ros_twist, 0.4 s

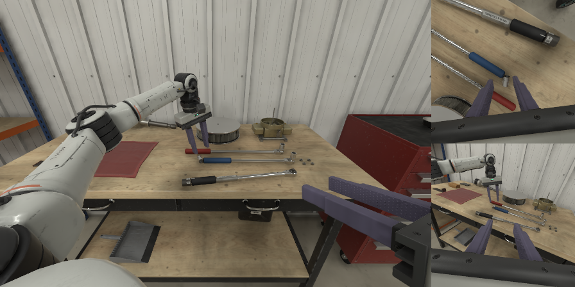R 420 98 221, 37 87 -31, 92 -39 -1, 50. L 537 555 82, 19 -1 -98, -98 11 -19, 46. Camera 135 65 420, 63 63 -45, 71 -71 0

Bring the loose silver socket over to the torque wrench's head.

right_twist: {linear: {x: 0.000, y: 0.000, z: 0.000}, angular: {x: 0.00, y: 0.00, z: 0.00}}
right_gripper: {position: 0.050}
left_twist: {linear: {x: 0.025, y: 0.049, z: -0.019}, angular: {x: 0.48, y: 0.27, z: -0.54}}
left_gripper: {position: 0.046}
